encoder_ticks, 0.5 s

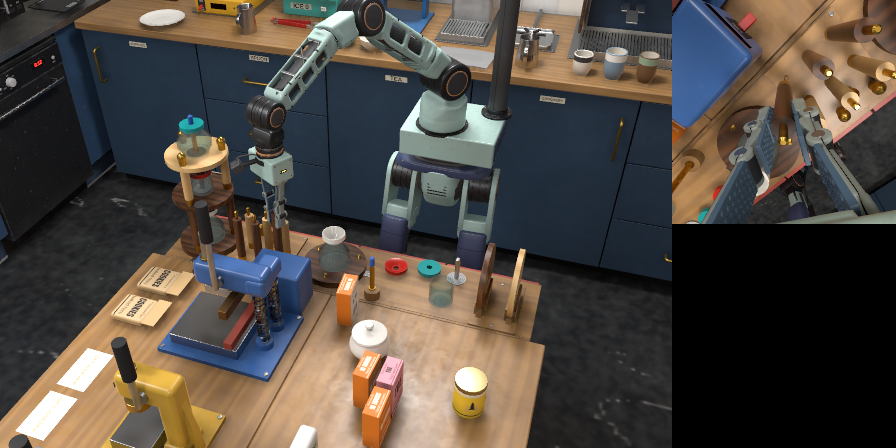R joints 38 45 20 72 -15 65 11, 572 -269 171, 1 0 -100, -47 -88 0, 20. Torso joints 421. Base. Camera 1775 402 1172, -74 -31 -60, -37 93 -3
2479,2560,2271,2870,1877,2785,2171,20,421,0,0,2048

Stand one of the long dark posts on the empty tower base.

2575,2452,2462,2993,1801,2826,1587,10,421,0,0,2048
